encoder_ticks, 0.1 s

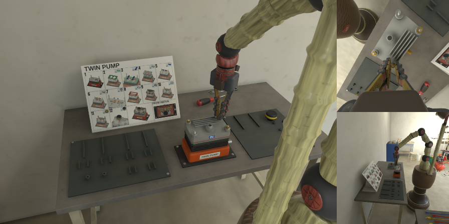R joints -10 2 30 99 -1 48 -123, 525 88 972, 0 -1 -100, 72 69 0, 12. Torso joints 175. Base. Camera -275 417 1582, 80 -12 -59, -15 -99 0
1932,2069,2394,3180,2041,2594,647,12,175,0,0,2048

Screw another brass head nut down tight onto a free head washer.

1931,2069,2395,3178,2042,2590,981,6,175,0,0,2048
